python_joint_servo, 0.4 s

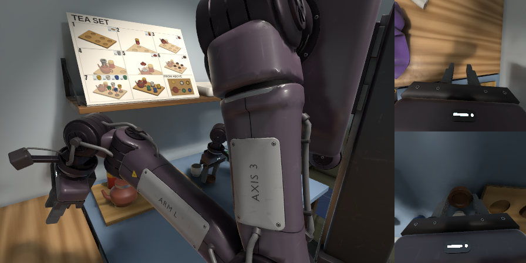R joints -20 5 1 110 -21 -80 31, 379 -224 34, 17 -2 -99, 14 99 0, 57. L joints -21 11 3 131 31 -82 -136, 414 346 190, 45 24 -86, 87 -34 36, 30. Torso joints 805. Base. Camera -45 486 502, 55 -78 -31, -81 -59 5
right.servo_j([-0.345, 0.090, 0.012, 1.929, -0.371, -1.401, 0.535])
right.gripper.move(0.057)
left.servo_j([-0.370, 0.188, 0.057, 2.285, 0.548, -1.429, -2.371])
left.gripper.move(0.030)
torso.move(0.805)
base.move(0.000, 0.000, 0.000)

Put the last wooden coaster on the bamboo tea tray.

right.servo_j([-0.233, 0.065, -0.074, 1.901, -0.411, -1.485, 0.484])
right.gripper.move(0.051)
